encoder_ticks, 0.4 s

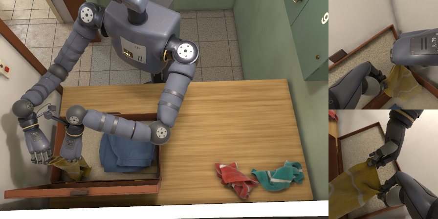R joints 51 19 -22 87 61 -68 -50, 683 -96 370, 55 18 -82, 25 90 36, 0, tips 17 39 124, 21 54 126, 5 54 127, -12 47 122, -28 49 109. L joints 79 11 -67 89 37 -96 84, 621 -22 370, 12 -17 -98, -96 -28 -7, 0, tips 15 -42 124, 22 -56 127, 3 -49 126, -12 -47 121, -28 -49 109. Torso joints 805. Base. Camera 607 429 1402, -30 -18 -94, -47 88 -2
2627,2265,1802,3039,2740,1278,1475,0,17,39,124,21,54,126,5,54,127,-12,47,122,-28,49,109,2944,2175,1283,3062,2468,954,3000,0,15,-42,124,22,-56,127,3,-49,126,-12,-47,121,-28,-49,109,805,0,0,2048

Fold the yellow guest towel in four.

2570,2303,1820,3113,2745,1274,1491,0,22,82,97,19,26,112,5,37,118,-12,47,121,-28,49,109,2930,2180,1260,3118,2471,952,3025,0,22,-85,96,18,-24,112,6,-34,117,-12,-47,121,-28,-49,109,803,0,0,2048
